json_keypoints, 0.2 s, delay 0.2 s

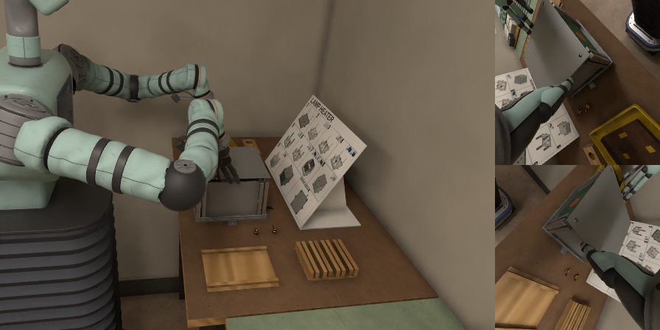R 471 -84 158, 19 -57 -80, 41 79 -46, 25, tips 46 87 63, 23 122 80, 4 128 85. L 476 281 157, 20 57 -80, -39 79 46, 24, tips 46 -87 62, 23 -120 82, 4 -128 87. Base. Camera 287 -994 708, 22 86 -46, 98 -20 8
{"right": {"points": [447.2, -15.8, 253.4, 461.3, -101.9, 168.0, 479.7, -66.4, 147.1], "thumb": [46.2, 87.0, 62.6], "index": [23.2, 121.9, 80.0], "middle": [3.9, 127.6, 85.2]}, "left": {"points": [451.8, 212.9, 252.6, 467.5, 298.7, 167.2, 485.0, 263.5, 146.6], "thumb": [46.4, -87.5, 62.0], "index": [23.0, -120.5, 81.7], "middle": [3.5, -128.4, 86.5]}, "base": [0.0, 0.0, 0.000]}

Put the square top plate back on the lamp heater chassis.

{"right": {"points": [444.2, -12.8, 252.8, 458.1, -100.4, 167.9, 478.8, -58.9, 144.4], "index": [24.1, 126.1, 69.1], "middle": [5.1, 137.1, 73.7]}, "left": {"points": [447.7, 210.2, 252.5, 463.8, 296.4, 166.9, 482.8, 256.2, 144.4], "thumb": [46.3, -87.5, 62.1], "index": [23.5, -124.9, 74.7], "middle": [7.5, -137.4, 72.5]}}
